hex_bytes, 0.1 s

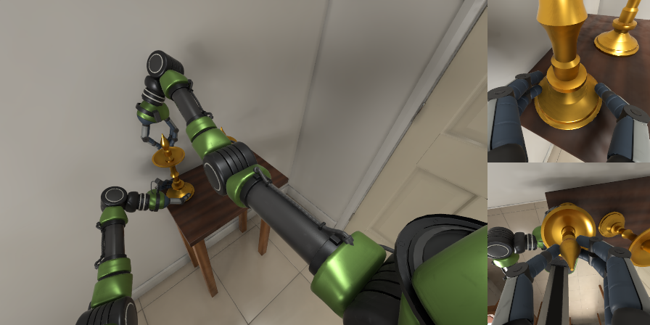R -268 414 554, 2 100 0, 81 -2 59, 22, tips 0 -20 145, 12 19 146, -12 19 147. L -269 649 547, 41 46 79, 85 11 -51, 80, tips 0 49 145, 12 -46 147, -12 -49 146. Base. Camera 1478, 0 67 74, 100 0 0

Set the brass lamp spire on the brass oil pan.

7F67FB80D7F0817801F128008008008008008008008008008008008008008008005FF800800800800800800800800800800800800
